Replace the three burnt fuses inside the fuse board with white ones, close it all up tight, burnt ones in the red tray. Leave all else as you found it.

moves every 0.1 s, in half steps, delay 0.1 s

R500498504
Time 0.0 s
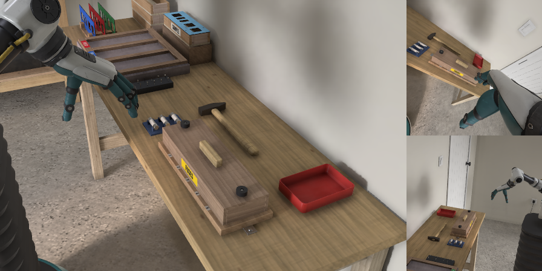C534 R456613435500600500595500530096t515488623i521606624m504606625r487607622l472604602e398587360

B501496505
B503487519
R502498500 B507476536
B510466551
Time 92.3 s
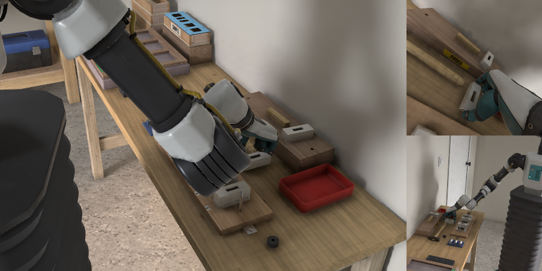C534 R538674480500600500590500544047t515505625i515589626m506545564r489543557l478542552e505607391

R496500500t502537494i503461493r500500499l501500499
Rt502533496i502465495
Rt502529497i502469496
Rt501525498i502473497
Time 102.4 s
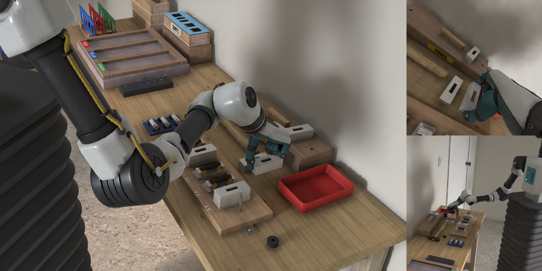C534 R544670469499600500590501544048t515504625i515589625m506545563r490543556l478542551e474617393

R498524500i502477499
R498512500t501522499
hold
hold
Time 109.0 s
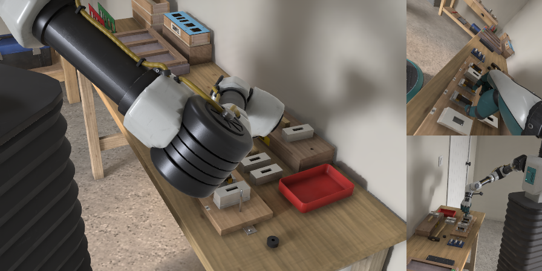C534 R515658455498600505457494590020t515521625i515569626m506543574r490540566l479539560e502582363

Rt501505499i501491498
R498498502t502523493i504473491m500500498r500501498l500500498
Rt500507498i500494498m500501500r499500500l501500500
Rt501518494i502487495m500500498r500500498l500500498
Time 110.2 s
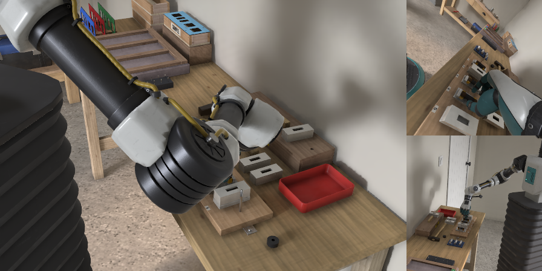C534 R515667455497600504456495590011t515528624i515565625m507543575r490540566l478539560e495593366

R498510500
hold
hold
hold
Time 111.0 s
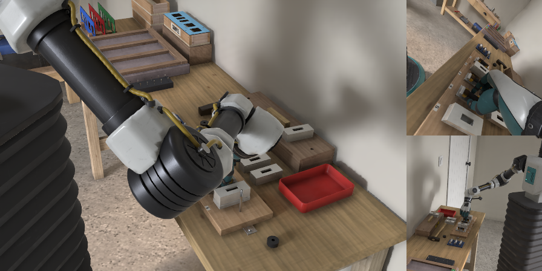C534 R515669455498600504455495589004t515533624i516561625m507543575r490540566l478539560e494595367

R498498500500500500500t500504500i501495500
R498496500t499500500i500499500
R498486500t500505498i500494498m500500499r500500499l501500499
R500476502500502500500t501510497i501489496m500500497r500500497l501500497
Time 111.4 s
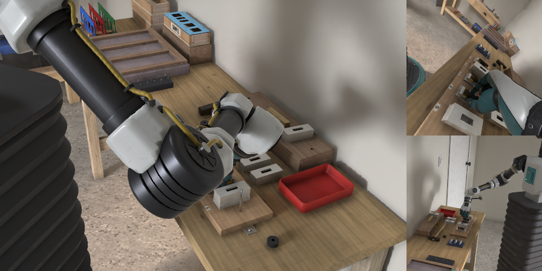C534 R515668455497600505455495589003t515533624i516559626m507543574r490540566l479539559e494594367

R504462502500506500500t501514496i502486495
R510454501498510500500m500500497r500500497l501500497
R522460501498518500500t502514495i503486495m500500497r500500497l501500498
R536476502500526500500m500500497l500500498
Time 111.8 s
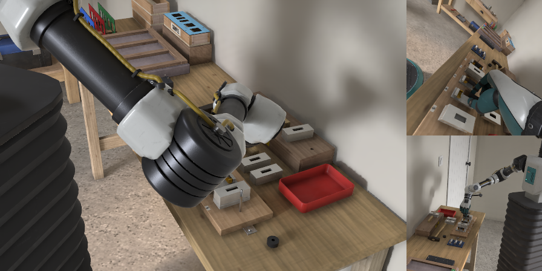C534 R519660455498600504465496593001t515535624i517558625m507544570r490540561l479539555e501584364

R546488500500532500500i502486495m500500497r500500497l500500498
R552494499498536498500m500500497l500500498
R554498499498536498500t502513496m500500497r500501497l500501498
R554498501498536500500
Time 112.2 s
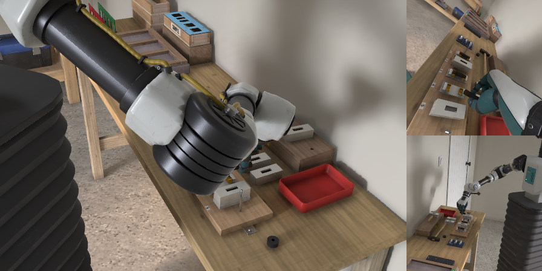C534 R531659454499600503490497599001t515535624i516558625m507544566r490541558l479540553e502581363

R554500501498538500500m500500497l500501498
R554502499498538498500m500500497r499501498
R552504499498538498500
R554504501498538498500m500501498r500501499l500501499
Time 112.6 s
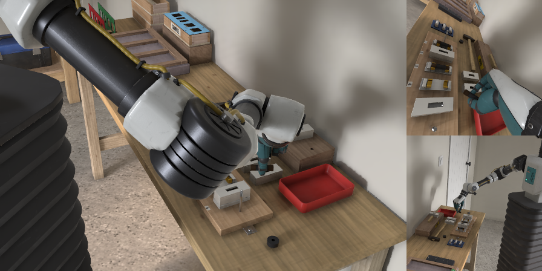C534 R543660454499600502518498598001t515535624i516558625m507544563r490542556l478541551e501584365

R552506499498536500500
R552506499498536500500
R554506499498538498500
R554506501498538498500
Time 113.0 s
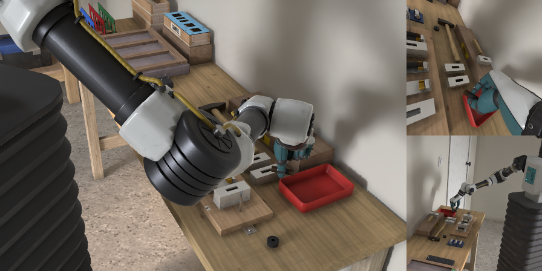C534 R555662454499600501544500590002t515535624i516558625m507545562r490542556l478541551e498591369

R552506499498536500500
R546504500498532500500
R536502500498524498500
R522500501500516498500
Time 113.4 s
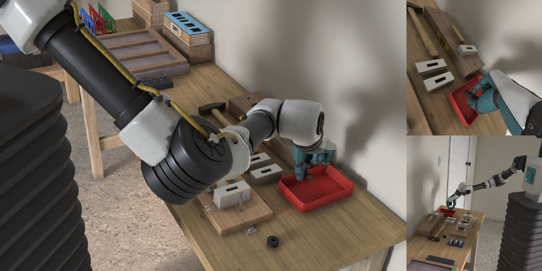C534 R564663453499600500561501579002t515535624i516558625m507545562r490542556l478541551e497596376

R510498499
hold
hold
hold
hold
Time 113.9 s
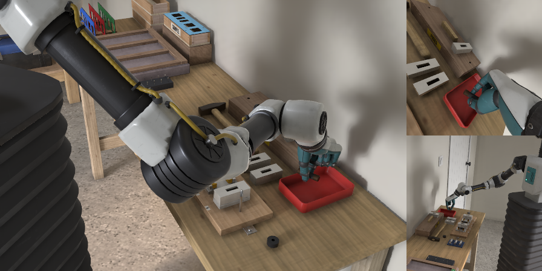C534 R565664453499600500563500578002t515535624i516558625m507545562r490542556l478541551e497597376

R498506500
R498516498
R498528498498498498500
R500536500
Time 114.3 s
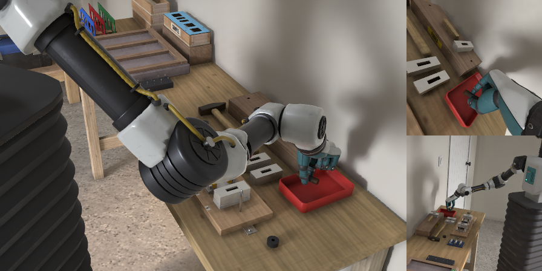C534 R565669453500600499562501578002t515535624i516558625m507545562r490542556l478541551e495599378

R498536502
R498530500
R498518500
R496510500
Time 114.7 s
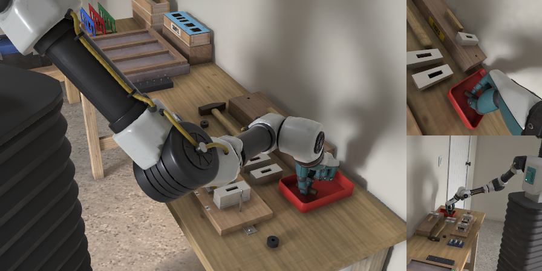C534 R565675453500600499562501578002t515535624i516558625m507545562r490542556l478541551e493603383

R498500500
hold
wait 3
R498494500
hold
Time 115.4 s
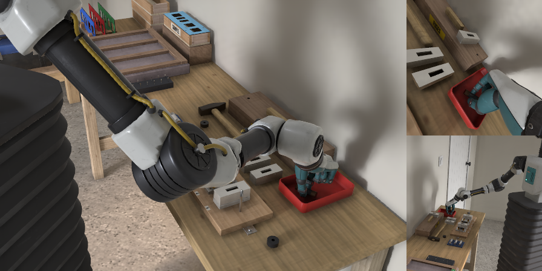C534 R565675453500600499562500578002t515535624i516558625m507545562r490542556l478541551e493603383

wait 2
Rt501507498i501493498
Rt500499500i500499500
Rt500498500i500502500
Rt500496500i500504500
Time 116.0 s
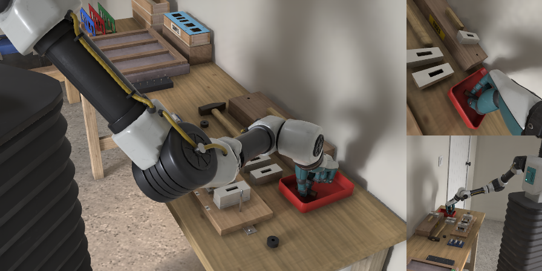C534 R565675453500600499562500578004t515533624i516559626m507545562r490542556l478541551e493603383

Rt500494500i499507500m500500502r500499502l500499501
Ri499506500m500497504r500497503l501498505
Rt500497500m500500506r500499506l500499504
Rm500500504r500500504l500499503
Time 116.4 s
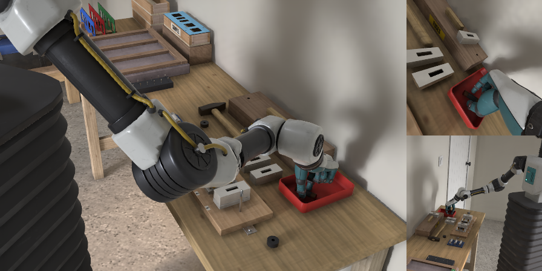C534 R565675453500600499562500578012t515527624i515566626m507543566r490540560l478540554e493603383

R498490500m499500507r500499503l500499504
R498480500r500500502l501499504
R496466500500498500500m500500505r500500502
R490452503500496500500r500500502
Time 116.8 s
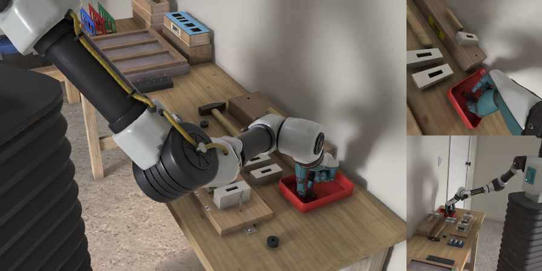C534 R565671453500600499562500579013t515527624i515567626m506543573r491540563l479539559e494601380

R480448505502490500500r500500502l500500501
R464456508502482500500
R451470513500474500500r499501501
R441482515500468500500
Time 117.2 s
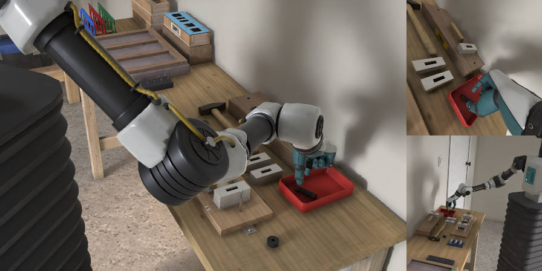C534 R558663454501600500552499586013t515527624i515567626m507543574r490540565l479539559e497595373

R435486517502464500500r500500501
R433488518502462500500
R435488517502462500500
R433488516502462502500
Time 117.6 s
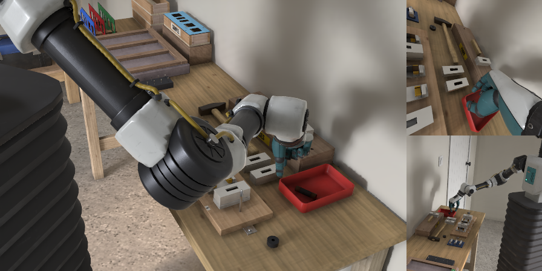C534 R547661457501600501530498595013t515527624i515567626m507543574r490540566l479539560e497592369

R435488517502462502500
R435490517500462500500
R435490517502462500500
R435492517502464502500
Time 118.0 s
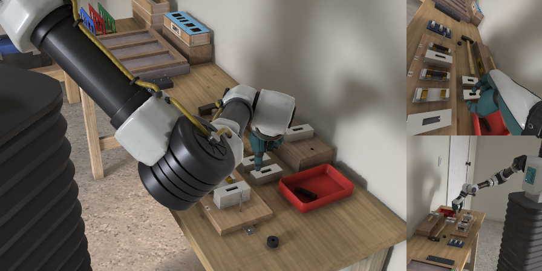C534 R533659461501600503502497600013t515527624i515567626m507543574r490540566l479539560e497591367

R435494517502464502500
R435494517502464502500
R435494517500464500500
R437496517500464500500
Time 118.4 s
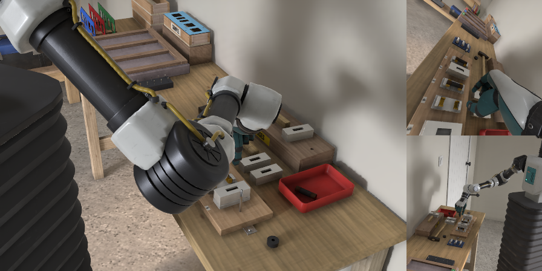C534 R519658465499600504476496597013t515527624i515567626m507543574r490540566l479539560e494595369

R449496515500470502500
R464496510500480502500
R478496507500488502500
hold
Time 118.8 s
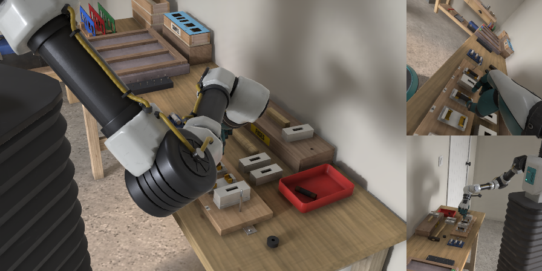C534 R510658467498600504458495590013t515527624i515567626m507543574r490540566l479539560e491600373

R498498500500500500500
hold
hold
R498506502t500502500i500496499
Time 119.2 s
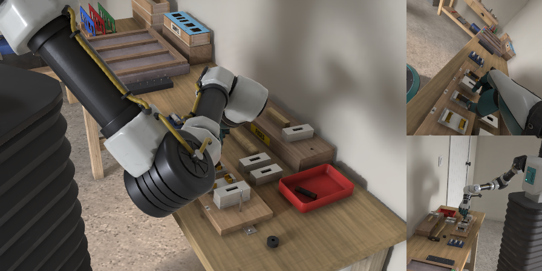C534 R509658467498600505457495590013t515527624i515567626m507543574r490540566l479539560e491600372

R498514502t501508499i501491498m500500498r500501498l500501499
R496526500t500503499i500496499m499500500r500500499l500501500
R498534500t500499501i500503501r500500501
R498536500r500500501l500500501
